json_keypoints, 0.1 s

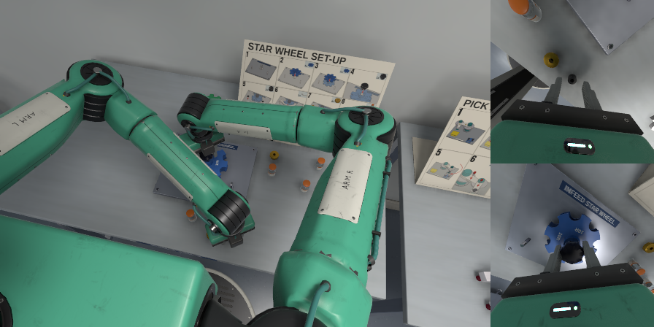R 513 1 72, 1 0 -100, 66 -75 1, 41. L 303 -127 41, 1 0 -100, 58 -81 0, 42. Base. Camera 116 -201 825, 46 10 -88, 22 -98 1
{"right": {"points": [512.4, 1.3, 191.7, 492.9, 23.8, 71.5, 533.1, -22.0, 71.9]}, "left": {"points": [301.8, -127.2, 161.3, 320.7, -151.8, 41.4, 285.0, -101.6, 41.3]}, "base": [0.0, 0.0, 0.000]}

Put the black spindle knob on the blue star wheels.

{"right": {"points": [512.5, 1.2, 186.9, 496.2, 19.8, 66.7, 529.9, -18.7, 67.1]}, "left": {"points": [301.8, -127.2, 161.3, 320.7, -151.7, 41.3, 285.0, -101.6, 41.3]}, "base": [0.1, 0.0, 0.000]}
